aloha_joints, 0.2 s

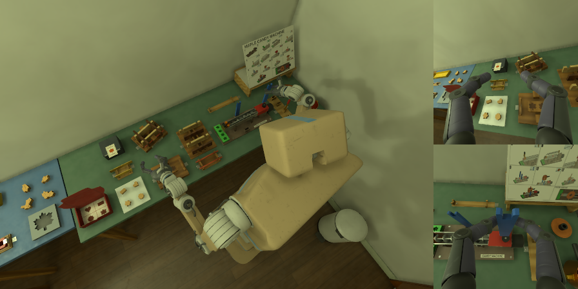R joints 19 6 49 105 -70 -68 123, 486 -486 279, 76 -14 -63, -16 -99 2, 23, tips 0 -19 145, 0 20 146. L joints -2 10 4 132 -4 -62 86, 481 338 364, 92 10 -37, -1 -96 -28, 51, tips 0 34 145, 0 -33 146. Torso joints 745. Base. Camera -12 334 1303, 35 -28 -89, -62 -78 1
[-0.037, 0.168, 0.078, 2.311, -0.069, -1.090, 1.498, 0.40, 0.000, 0.034, 0.145, 0.000, -0.033, 0.146, 0.339, 0.108, 0.853, 1.836, -1.216, -1.181, 2.143, 0.18, 0.000, -0.019, 0.145, 0.000, 0.020, 0.146, 0.745, 0.000, 0.000, 0.000]

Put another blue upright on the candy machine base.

[-0.037, 0.168, 0.078, 2.311, -0.070, -1.090, 1.500, 0.41, 0.000, 0.034, 0.145, 0.000, -0.034, 0.146, 0.171, -0.019, 0.675, 2.023, -0.952, -1.206, 2.052, 0.06, 0.000, 0.012, 0.129, 0.000, -0.023, 0.120, 0.745, 0.000, 0.000, 0.000]
